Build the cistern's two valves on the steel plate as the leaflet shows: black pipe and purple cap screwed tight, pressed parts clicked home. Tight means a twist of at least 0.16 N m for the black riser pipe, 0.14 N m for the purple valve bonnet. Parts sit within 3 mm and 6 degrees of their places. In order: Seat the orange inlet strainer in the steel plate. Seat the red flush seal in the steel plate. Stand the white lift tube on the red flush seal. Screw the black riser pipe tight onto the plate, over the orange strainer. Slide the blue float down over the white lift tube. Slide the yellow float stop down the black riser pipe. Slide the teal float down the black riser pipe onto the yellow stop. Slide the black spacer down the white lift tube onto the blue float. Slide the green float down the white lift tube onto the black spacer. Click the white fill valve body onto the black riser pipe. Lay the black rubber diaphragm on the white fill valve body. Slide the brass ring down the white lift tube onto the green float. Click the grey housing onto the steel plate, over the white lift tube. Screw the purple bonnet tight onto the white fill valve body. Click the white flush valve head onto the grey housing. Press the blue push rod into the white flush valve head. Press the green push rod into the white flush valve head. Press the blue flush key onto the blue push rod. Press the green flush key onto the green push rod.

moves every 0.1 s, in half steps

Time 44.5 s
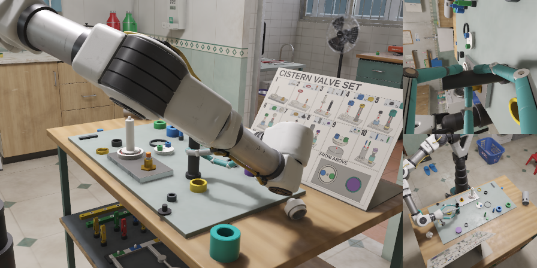C518 R499589487437532571481582446029t500479698i514506698m475511700e477525389

Rt500499500i500499500m500499500
Ri501501500m499500500
R496496501t500498500i502501500m499501500
Rt500498500i502502500m498501500
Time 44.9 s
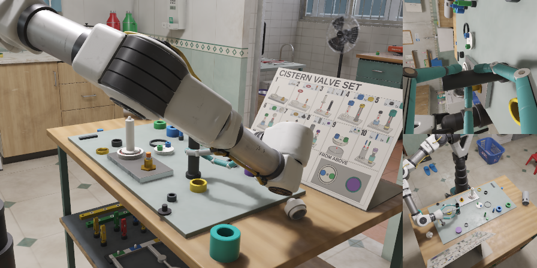C518 R499589487437532571481582446033t500477698i515506698m473512700e477525389

Rt500497500i502502500m498501500
Rt500491501i511508501m494505500
Rt500485501i517511501m490508500
Ri515510501m493506500
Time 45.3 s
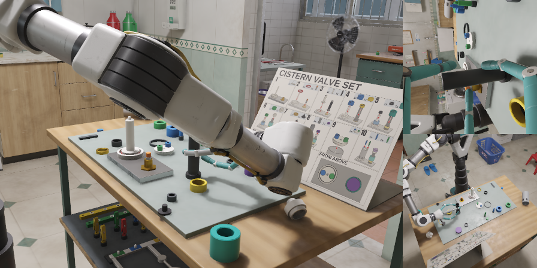C518 R499589487437532571481582446060t500464699i529516699m465519700e477525389

Rm498503499
Rt500498500
Ri501501500m501500500
hold
R499496499
R503488492
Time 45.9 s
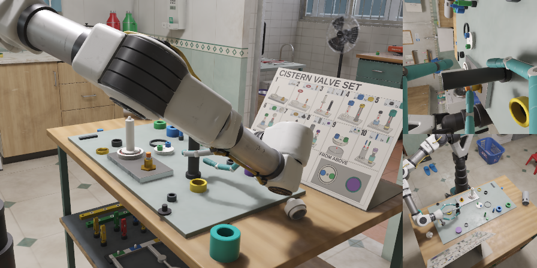C518 R499589487437532571481582446067t500461699i534519699m465520700e477525389

R515476481
R521462472500498492500
R522452471501494477500
R513444479500484456500
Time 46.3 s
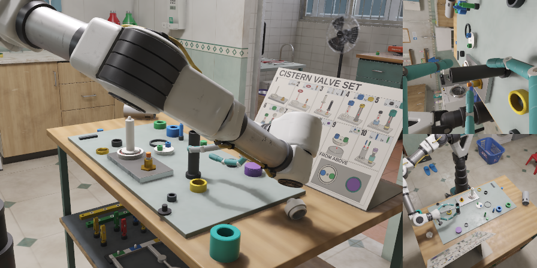C518 R503583483438536570487583446067t500461699i534519699m465520700e477523387

R499440490498474433500
R490438501496464414500
R481442509493454405500
R475444515492444404500
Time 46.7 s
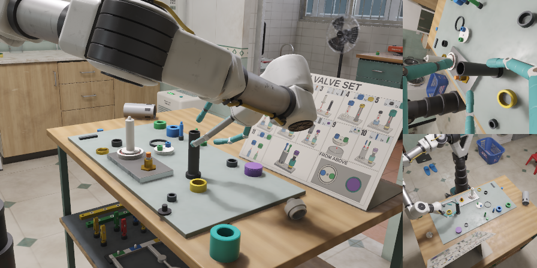C518 R502576482448564557536577446067t500461699i534519699m465520700e475512382

R474448519486436406500
R471452522483430412500
R472454523477426417500
R472460523473424424500
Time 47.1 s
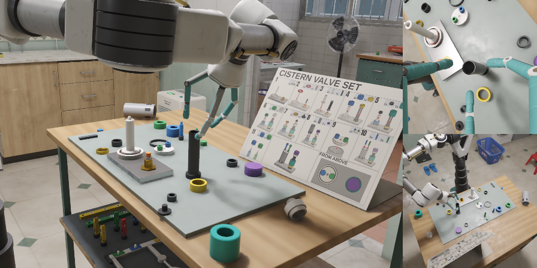C518 R499571484469589533584542465067t500461699i534519699m465520700e475509382

R474466525467422430500
R474476522467426438500
R477486519468434451500e540506569
R481498515473448465500
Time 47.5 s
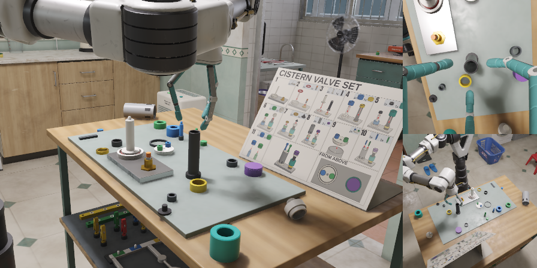C518 R497568486493599508600507499067t500461699i534519699m465520700e482511393

R487510509479466478500
R491514505486480488500
hold
R494502500497496497500
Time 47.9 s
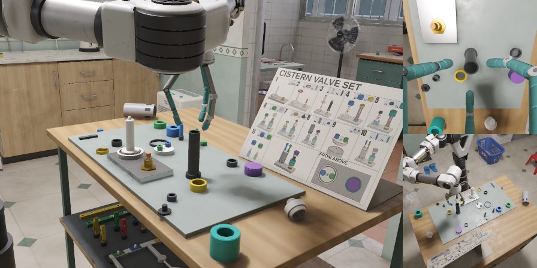C518 R496570486500600500599500510067t500461699i534519699m465520700e485511399

hold
R496498501
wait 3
R497498500
R497500500
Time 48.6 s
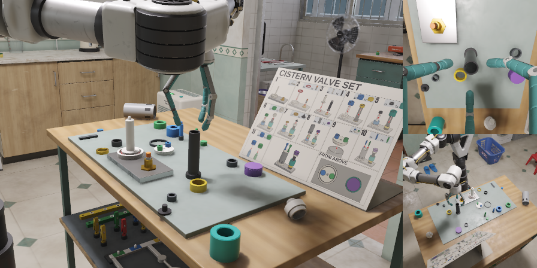C518 R496570486500600500599500511067t500461699i534519699m465520700e486511399

hold
hold
hold
R497508503t500502500i498499500m503499500
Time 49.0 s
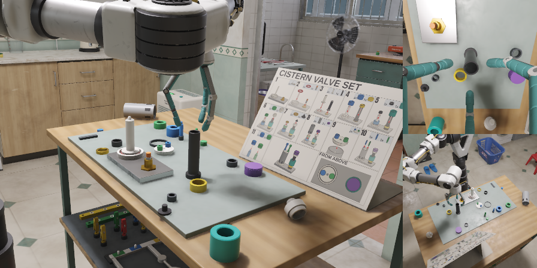C518 R496571486500600500599500511067t500461699i534519699m465520700e486511399

R497520503t500505500i496498500m505497500
R497528506i496498500
R497530506t500505500i496498500m504497500
R496526504t500504500i496498500m505497500
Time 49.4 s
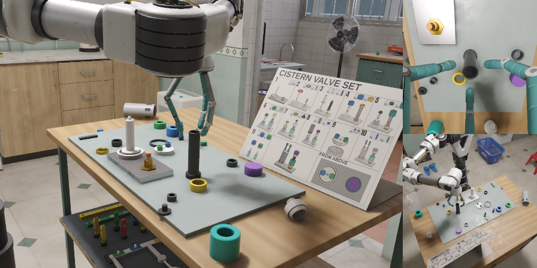C518 R496575487500600500599500511054t500467699i529517699m471517700e486512400

R497522503t500505500i496498500m505497500
R497516500t500505500i496498500m505497500
R497510500t500504500i496498500m505497500
Rt500504500i496498500m505497500
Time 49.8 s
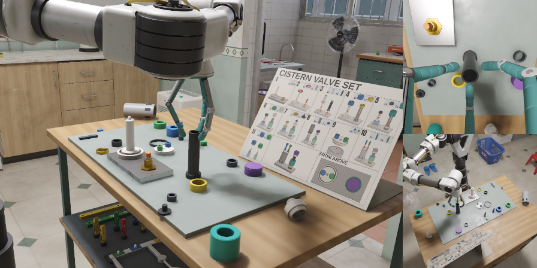C518 R496578487500600500599500511041t500473699i524514699m478513700e485513399

Rt500504500i496498500m505497500
Rt500504500i496498500m505497500
Rt500504500i496497500m505497500
Rt500504500i496497500m505497500
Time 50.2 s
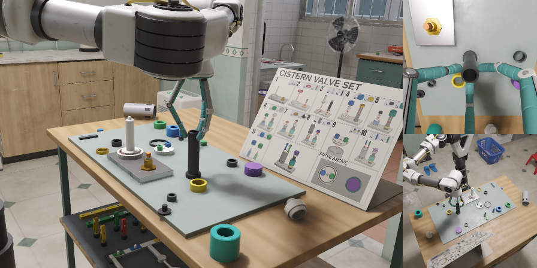C518 R496578487500600500599500511029t500479699i519511699m484509700e485513399

Rt500504500i496498500m505497500
Rt500499500i499500500m501499500
R497500500500502500500t500505498i492496497m508495496
Rt500512496i485491494m515492493
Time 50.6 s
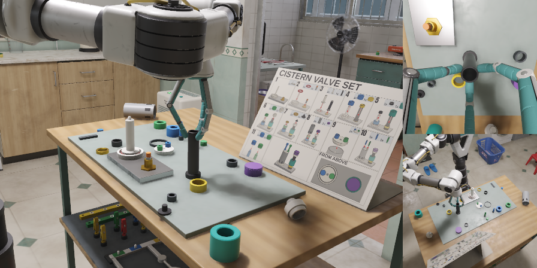C518 R496579487500600500599500510025t500480699i518510699m486507699e485513399

Rt500516495i481489493m519490492
R496498501
R496486501t500514496
R496466501500498500500i483488493m517489493
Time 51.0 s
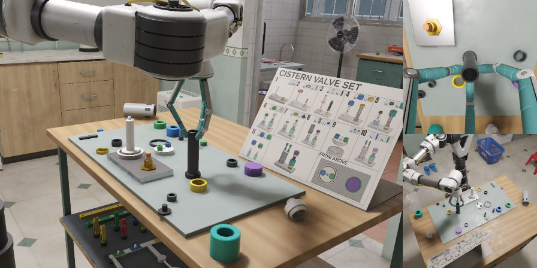C518 R496578487500600500600500510023t500481698i517510699m487508699e485513399

R487440501500488500500
R473414503500470500500
R453404506500446500500
R433412508500424500500
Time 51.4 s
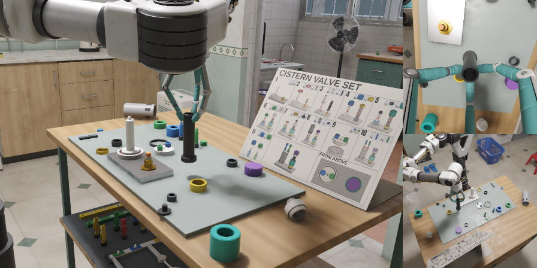C518 R492565488500600500596500528023t500481698i517510699m487508699e486511401

R419432507500406500500
R411452507500398500500
R408468507499394501500
R411480510499396501500e508494520
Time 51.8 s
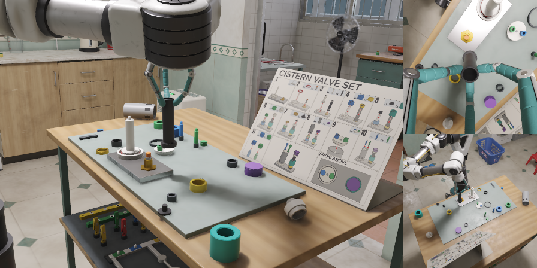C518 R478558489500600500566500575023t500481698i517510699m487508699e488510404

R418494509499404501500e507496516
R430510508500418500500e504502510
R447520505500440500500i483487494m516489494
R467526503499464501500
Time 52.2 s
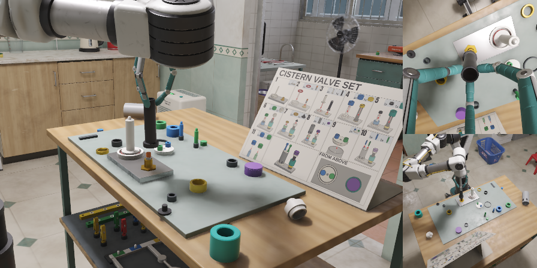C518 R468560490500600500528500596023t500481699i517510699m487508699e489510408

R484522501
R492514500
hold
hold
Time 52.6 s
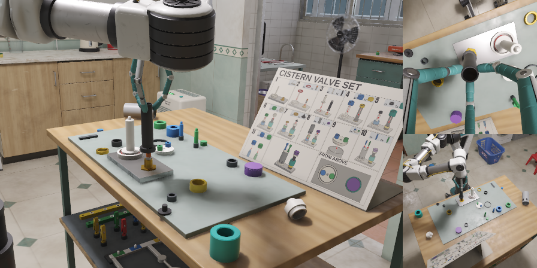C518 R467562490500600499523501597023t500480699i517510699m487508699e489511408

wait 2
R497500503
R498504504
R498506507
R498510504i482487493m515488494
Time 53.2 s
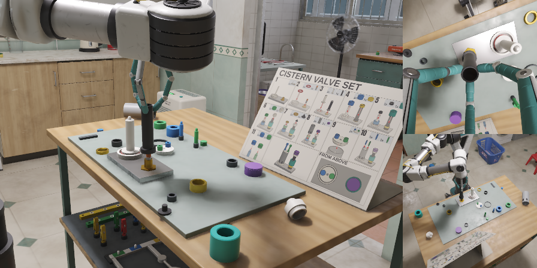C518 R467563491499600499524501597023t500480699i517510699m487507699e489512408

R497510503
R496512501
R496510501
R497512500
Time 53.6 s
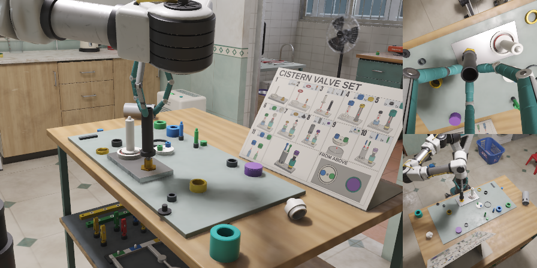C518 R467565491500600499524501597023t500480699i517509699m487507699e489512408

R497512500501500499500
R497512500
R497510500
R497510500
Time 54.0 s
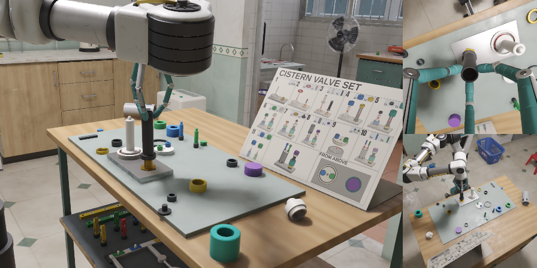C518 R467568491500600500524500597023t500480699i517509699m487507699e489513407

R497510500
R496512501
R496512501i483486493
R496512501
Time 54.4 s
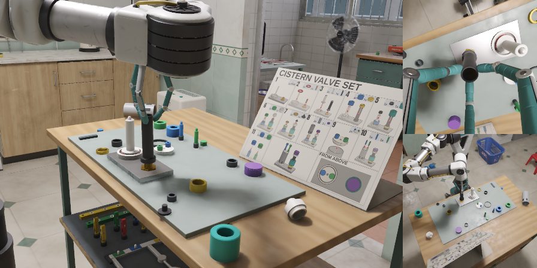C518 R467570491500600500524500597023t500480699i517509699m487507699e489514407

R497512500
R497512500
R497510500
R497512500
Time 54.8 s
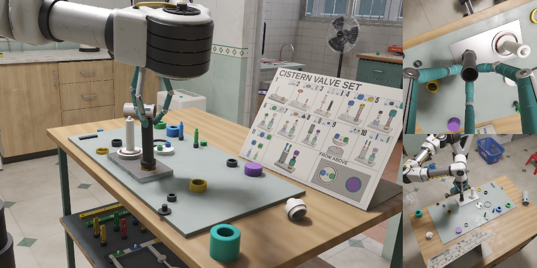C518 R467572491500600500524500597024t500480699i516509699m486507699e488515407

R497508500
R496496501
hold
R496496501
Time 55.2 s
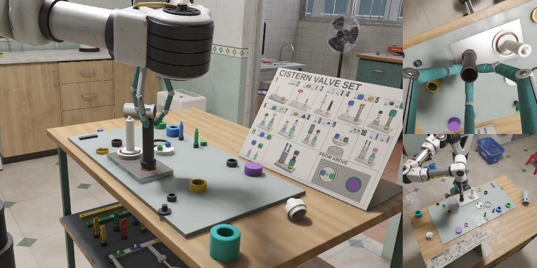C518 R468572491500600500524500597024t500480699i517509699m487506699e488515406

Ri485487493
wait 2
R496496501500506503500t500519494i481484491m520487491
R497496500500512503500t500526490i472479485m529482485
R499498499501524504500t500527490i471478485m530481485
R499498499501538504500i470478485m530480485
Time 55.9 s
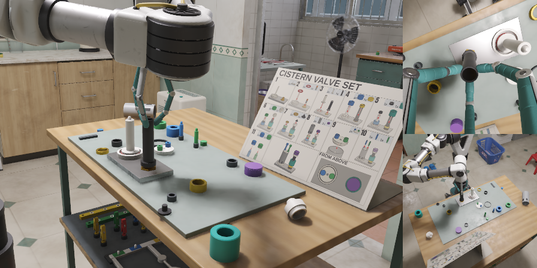C518 R468572491499600500529500596023t500480698i517509699m488507699e488515406

R497496497501574504500i470478484m529480485
R497496497501608501500
R494496497500634500500
R493498496500644500500
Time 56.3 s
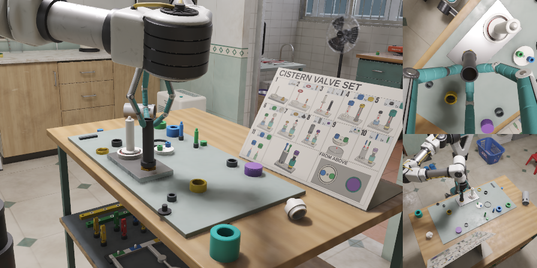C518 R468572490498600502571500570022t500480699i517508699m488507699e487515404

R492498497500648500500
R490498498500650500500e495490483
R492496500500650500500e496492490
R490496501500650500500
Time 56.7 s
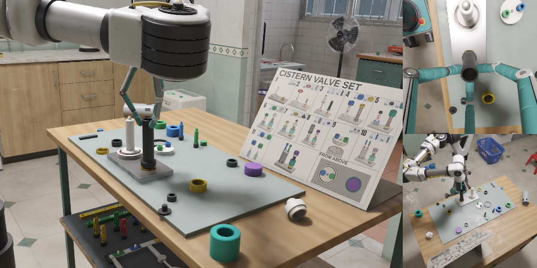C518 R467572489500600503600501495022t500480698i517509699m488507699e487514403

R490498504500650500500m528479485
R490498504500650500500
R491496505501650499500
R493496507501650499500
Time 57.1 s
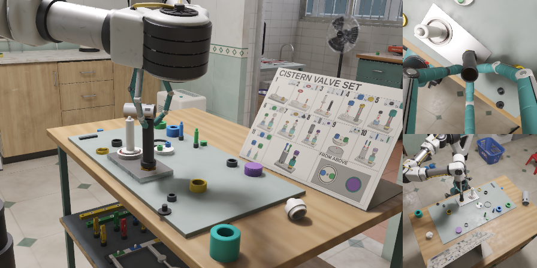C518 R467573489501600502563501422022t500481698i517509699m488507699e487515404

R493496507501650499500
R494496508500650500500e502502511
R495498510500650500500e504498510
R497498511500650500500
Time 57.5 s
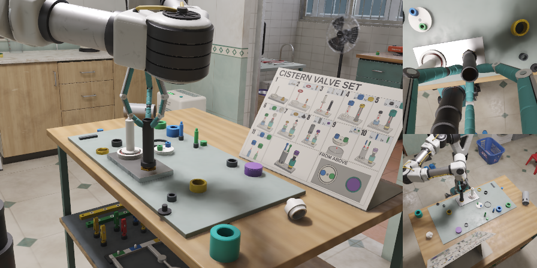C518 R466573490502600500485500401022t500481698i517509699m488507699e488516407

R498496510499650499500
R500496508499650499500
R503496509499650499500t501527490i469477484m527478485
R501498507501650499500
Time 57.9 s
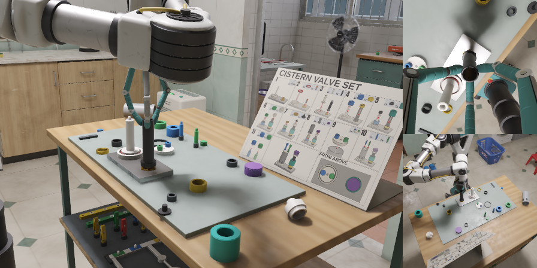C518 R466573491502600497417500445022t500481698i517509699m488507699e489517410

R503498506501650499500
R504496504500650500500
R506496503500650500500e495498489
R504496502499650499500
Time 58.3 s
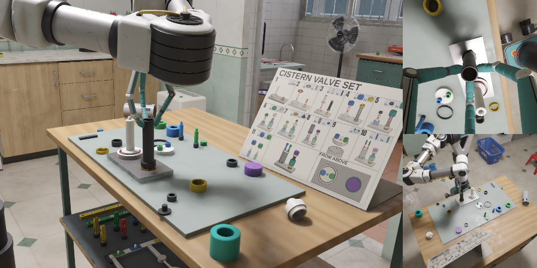C518 R466573491499600497403500525022t500481698i517509699m488507699e489518410

R506496500499650499500t501526491m526478486
R504498499500644500500
R501496499500604500500
R501496499500560500500
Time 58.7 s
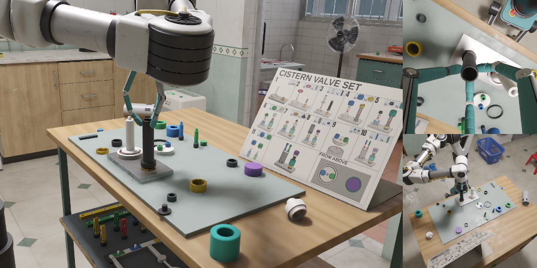C518 R467573491498600498449500586022t500480698i517508699m488507699e488518408

hold
hold
R497496500
Rt501527490m525478486
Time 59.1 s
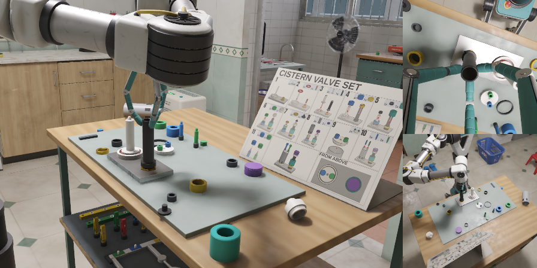C518 R467573491497600498458500591022t500480698i517508699m488506699e488518408

hold
R497496500500496500500t500514496i483488493m513489494
R496496501500490500500t500500501i500500501m501500500
R493498501500462500500t500499500i501500500m499500500
R492498500503420500500t500499500i501500500m499501500e497492491
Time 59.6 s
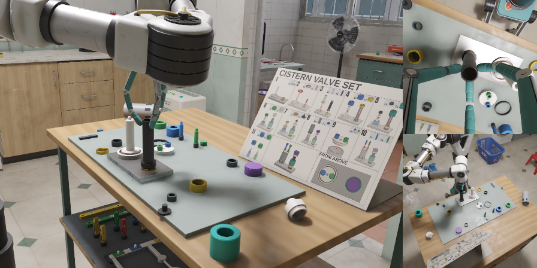C518 R467573491497600498452500588026t500478699i519510700m486507699e488518408

R493498498504380502500t500499499i501500499m499501499
R494498497504356502500t500498500i502501500m499501500
R494498497504348502500i502501500m498501500
R496498496504346502500t500499500m499501500
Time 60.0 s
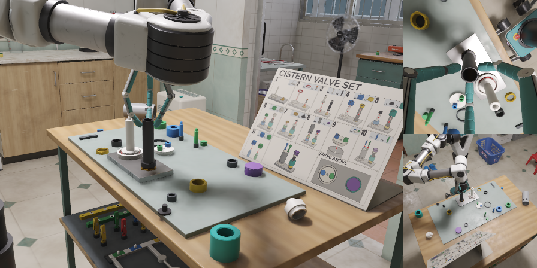C518 R467573491498600499406498535031t500476699i521510699m484508699e488517408

R497498497504346502500t500502500
R497498497504344502500t500501500m498502500e496492487
R497498500504344499500
R497498500504344499500
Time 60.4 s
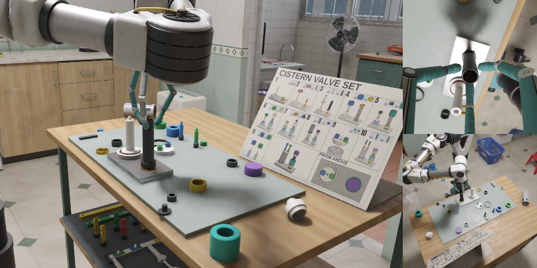C518 R467573491498600499412498452032t500477699i521511699m482510699e488516407

R496498501503346500500i500501500m497502500
R497498500504346502500t500499500
R497498500504344502500
R497498500504344502500t500499500i501501500
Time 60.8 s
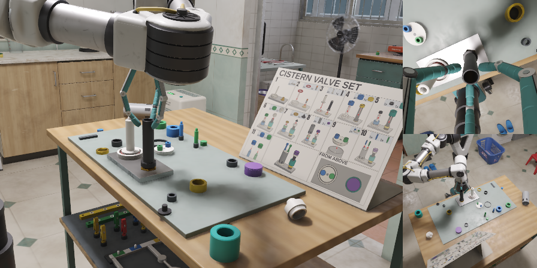C518 R467573491498600500480499402035t500476699i521511699m479512699e488517406

R497496500503344500500m499500500e497494491
R496496501503346500500
R496498501503346500500
R496498501503346500500
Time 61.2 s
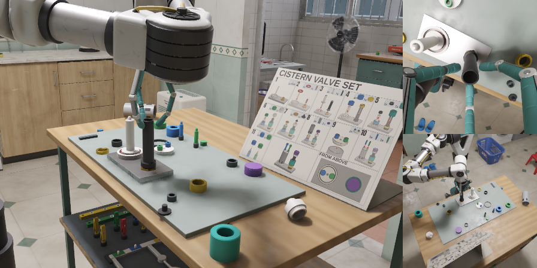C518 R467573491498600499561501421037t500476699i522512699m479512699e488516407

R497498500503344500500
R497498500501344499500
R497498500501344499500e499490493
R497498500501344499500
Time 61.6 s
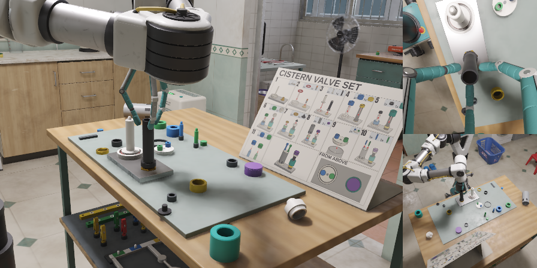C518 R467573491499600499600501496037t500476699i522512699m478512699e488516407

R497498500500346500500
R497498500500346500500
R496498501500346500500
R496498501500344500500
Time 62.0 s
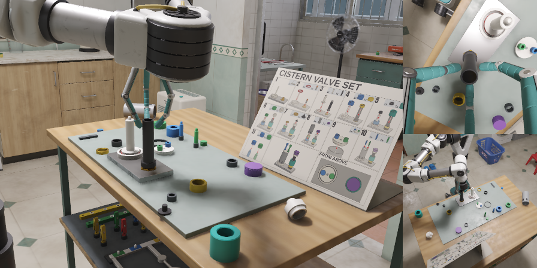C518 R467573491500600499568501573037t500476699i522512699m478512699e488516407

R496498501500370500500
R497498500500416500500
hold
hold
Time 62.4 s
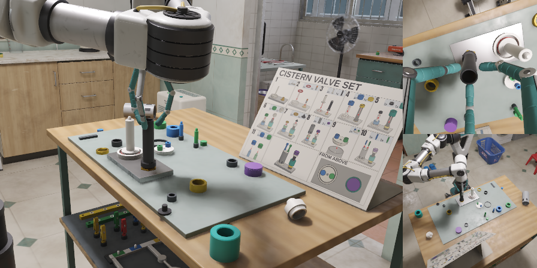C518 R467573491500600499518501598037t500476699i522512699m478512699e488516407

hold
hold
R496498501500506500500t500502500i498499500m502499500
R496498501500512500500t500504500i496498500m504498500
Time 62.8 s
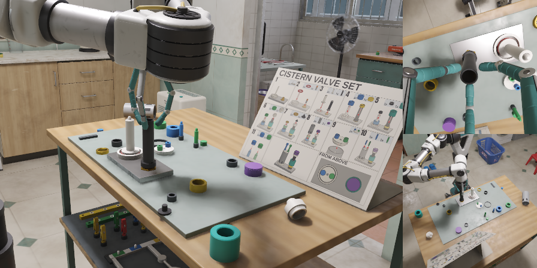C518 R467573491500600499518501598034t500477699i521512699m480512699e488516407

R496498501500524500500i496498500
R496498501500538500500t500504500i496498500m504498500
R497498500500574500500t500499500i496498500m504498500
R497498503500608500500i496498500m500499500e498492489
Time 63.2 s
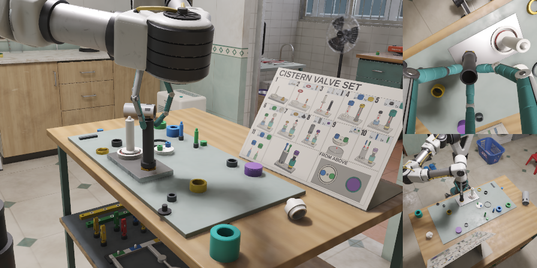C518 R467573491500600499543501590027t500478699i516509700m483511700e488516407

R499498501500636500500i496498500m499500500
R499498501499646499500t500505499i494497498m507495498
R499498499499650499500t500516495i481490492m520488492
R497498500499652499500t500525491i470484485m532481485
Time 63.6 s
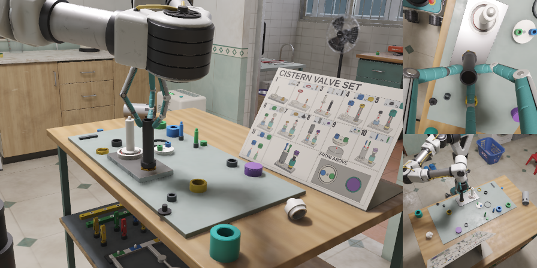C518 R467573491500600499595501532023t500481698i514507699m485511699e488516407

R497498500501652499500t500526490i466483483m533478483
R497496500501652499500
R499496501501652499500t500524491
R499496501500652500500m532477483
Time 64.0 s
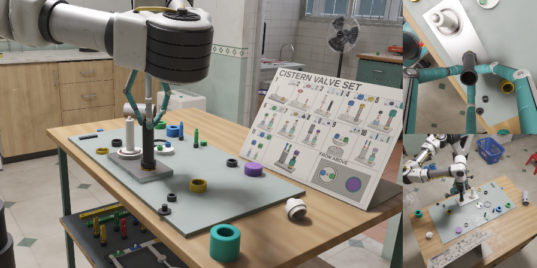C518 R467573491500600500587500450022t500482698i514507699m485512699e488516407

R497496500500652500500
R497496500500652500500e496494487
R497496500500652500500
R497496500500652500500i465484483m532476483
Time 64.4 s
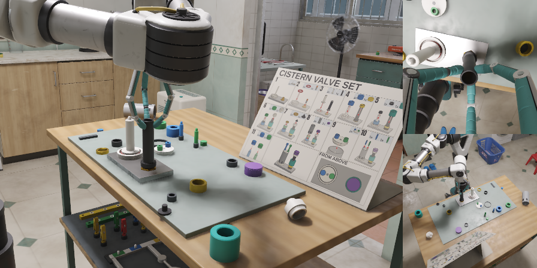C518 R467573490499600500520500402022t500482698i514507699m485512699e488516406

R496496501500652500500
R496496501500652500500
R496496501500652500500
R496496501499652499500
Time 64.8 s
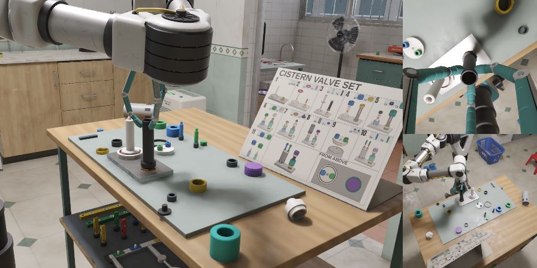C518 R467573490499600500440500420022t500482698i514507699m485512699e488517406

R496496501499652499500t500523492i466485484e497496491
R494496503499652499500i465484483
R496496504501652499500
R496496504501652499500
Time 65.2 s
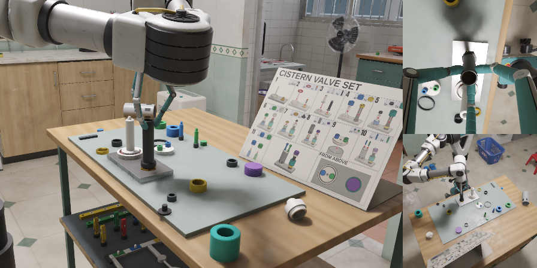C518 R467573490500600500400500492022t500482698i514507699m485511699e488517406

R497496503501652499500
R497496503500652500500i465486484m531475484
R497496503500652500500
R498496504499644499500i464485483e500496497
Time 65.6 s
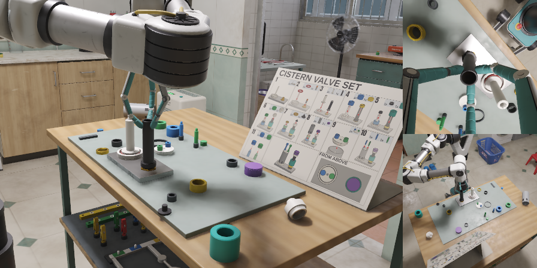C518 R466573490500600500428500569022t500482698i514508699m485511699e488518406

R498496504499604499500
R498496504499558499500
hold
Ri465485483m533477483
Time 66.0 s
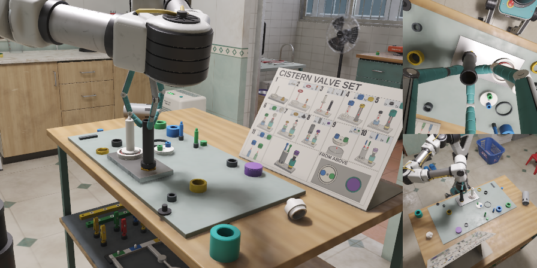C518 R466574490500600499456501590022t500481698i513508699m485510699e488517407

hold
hold
R497496500501494499500t500512496i482492493m517488493
R496496501500482500500t500499500i500500501m500500501
R497496500500442500500i501500500m499500500
